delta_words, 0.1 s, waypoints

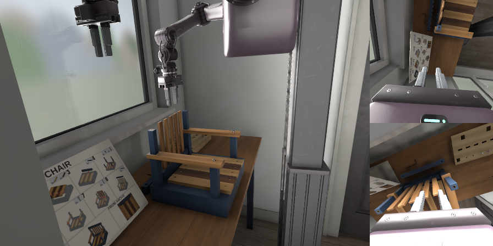R -71 189 986, 0 100 0, 64 0 77, 34. L -226 -33 641, 0 100 0, 93 0 -36, 22. Base. Camera 546, -2 29 96, 100 7 0

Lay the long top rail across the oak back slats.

R left 18 down 3 away 1 cw 9 L right 0 tipaway 0 B500500500
